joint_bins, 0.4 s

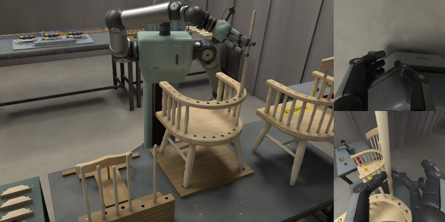R joints 131 7 -97 74 -22 24 -146, 573 266 1257, 26 89 -38, 96 -29 0, 7, tips 0 -14 145, 23 78 145, 0 11 146, -23 78 145. L joints -10 29 -118 49 25 -24 -74, -140 295 212, 0 -2 -100, 100 1 0, 20, tips 0 20 145, 23 -18 146, 0 -18 146, -23 -18 146. Torso joints 555. Base. Camera 1656 -192 1566, -87 12 -48, 12 99 3

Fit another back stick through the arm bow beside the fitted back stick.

124 131 127 137 131 121 126 0 128 128 128 128 128 128 128 128 128 128 128 128 128 128 128 128 128 128 128 41 128 128 128 128 128 128 128 128 128 128 128 128 128 128 128 128
